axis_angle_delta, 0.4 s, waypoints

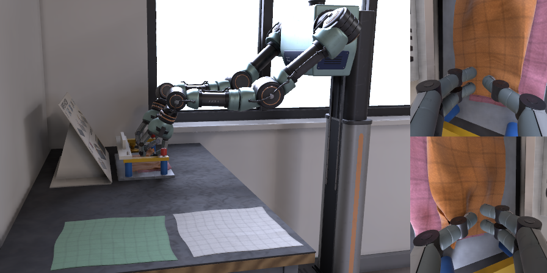R 714 -79 59, 40 23 -89, 91 3 42, 3, tips 0 -11 144, 12 10 146, -12 9 146. L 711 80 60, 42 -20 -88, -91 -3 -42, 8, tips 0 14 145, 12 -11 147, -12 -11 147. Base. Camera 817 1583 426, -20 -96 -19, -98 20 1

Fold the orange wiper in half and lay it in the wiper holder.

right position: 0.3 0.0 -1.5; rotation: 0.41 -0.91 0.04 0.7; gripper: 0.0; thumb: 0.0 0.2 0.0; index: 0.0 -0.2 0.0; middle: 0.0 -0.2 0.0
left position: 0.4 0.0 -1.5; rotation: -0.28 -0.96 0.00 0.6; gripper: 0.0; thumb: 0.0 -0.3 0.0; index: 0.0 0.1 0.1; middle: 0.0 0.2 0.0
base: 0.0 0.0 0.0
